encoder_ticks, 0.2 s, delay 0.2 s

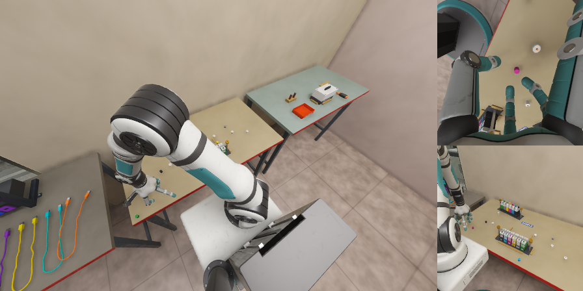R joints -44 30 119 0 31 67, 386 311 97, 0 -1 -100, 92 -40 0, 50, tips 0 -38 146, 113 -37 129, 18 25 147, -18 24 147, -113 -37 129. Torso joints 785. Base. Camera 3 150 861, 49 -31 -82, -53 -85 0
1553,2392,3405,2047,2399,2811,50,0,-38,146,113,-37,129,18,25,147,-18,24,147,-113,-37,129,785,0,0,2048

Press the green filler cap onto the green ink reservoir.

1477,2457,3329,2048,2407,2416,33,0,-29,145,112,-37,130,14,19,145,-14,20,145,-111,-36,131,785,0,0,2048
